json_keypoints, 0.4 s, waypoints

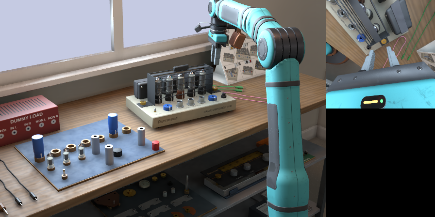R 652 -443 199, 3 3 -100, 77 -63 0, 35. Camera -352 1100 762, 59 -70 -40, -76 -64 1
{"arm": {"points": [649.1, -446.8, 319.1, 631.4, -425.3, 199.2, 673.6, -459.8, 199.2]}}

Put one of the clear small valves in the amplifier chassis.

{"arm": {"points": [641.5, -292.0, 328.7, 621.5, -273.1, 208.8, 667.0, -303.1, 208.9]}}
